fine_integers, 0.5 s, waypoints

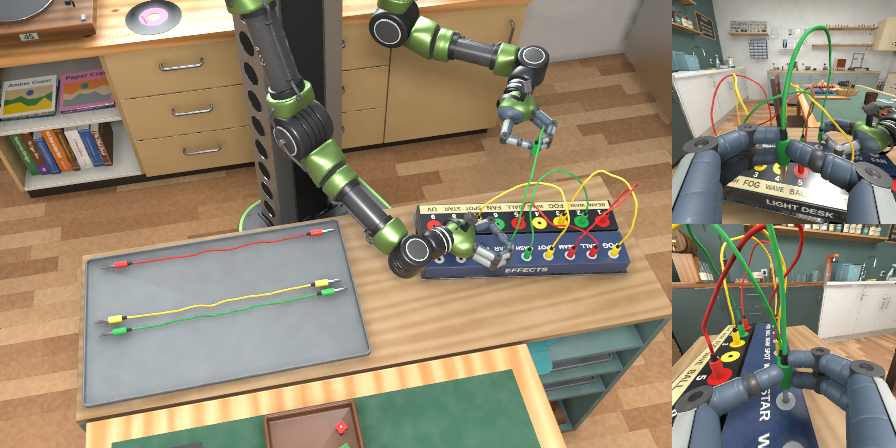R 619 46 90, 67 73 -14, 74 -67 8, 4, tips 0 -9 125, 12 11 130, -12 12 130. L 512 203 196, 89 -44 -10, -44 -89 -9, 4, tips 0 10 126, 12 -11 130, -12 -11 130. Base. Camera 1018 -742 1269, -46 36 -81, 62 79 0
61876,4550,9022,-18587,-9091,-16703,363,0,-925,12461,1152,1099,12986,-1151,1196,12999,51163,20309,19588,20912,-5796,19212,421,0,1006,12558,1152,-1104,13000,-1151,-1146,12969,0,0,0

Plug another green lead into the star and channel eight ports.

61830,4540,6904,-18590,-9086,-16698,0,0,627,11409,1152,-471,11981,-1151,-376,12060,51161,20315,19590,20897,-5765,19212,0,0,-662,11368,1151,535,11994,-1151,391,11984,-7,-7,1
